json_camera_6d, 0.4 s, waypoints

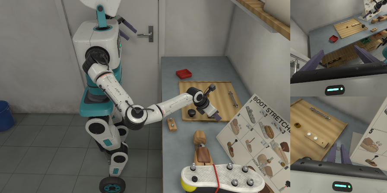R 388 109 1090, 63 45 63, 36 55 -75, 17. L -100 -450 1466, 78 62 12, -36 59 -73, 128. Base. Camera 843, -4 -80 -60
{"right": {"position": [0.388, 0.109, 1.090], "rotation": [0.689, -0.701, -0.185, 0.358, 0.551, -0.753], "gripper": 0.017}, "left": {"position": [-0.100, -0.450, 1.466], "rotation": [0.520, -0.521, -0.677, -0.357, 0.588, -0.726], "gripper": 0.128}, "base": [0.000, 0.000, 0.000]}

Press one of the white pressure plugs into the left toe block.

{"right": {"position": [0.361, 0.177, 0.973], "rotation": [0.741, -0.499, -0.450, -0.078, 0.601, -0.795], "gripper": 0.000}, "left": {"position": [-0.100, -0.450, 1.466], "rotation": [0.520, -0.521, -0.677, -0.356, 0.588, -0.726], "gripper": 0.128}, "base": [0.000, 0.000, 0.000]}
